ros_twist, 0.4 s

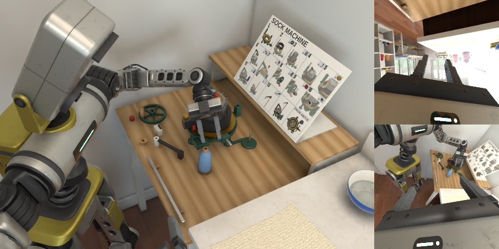R 356 -239 468, -34 81 -48, 66 57 49, 110. L 380 265 243, 37 -78 -51, 93 27 26, 42. Base. Camera 503 -518 1061, -18 70 -69, 97 25 0

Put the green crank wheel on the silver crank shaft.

right_twist: {linear: {x: 0.000, y: 0.000, z: 0.000}, angular: {x: 0.00, y: 0.00, z: 0.00}}
right_gripper: {position: 0.110}
left_twist: {linear: {x: -0.203, y: 0.123, z: -0.089}, angular: {x: 0.11, y: -0.23, z: -0.16}}
left_gripper: {position: 0.042}
cmd_vel: {linear: {x: 0.000, y: 0.000}, angular: {z: 0.000}}
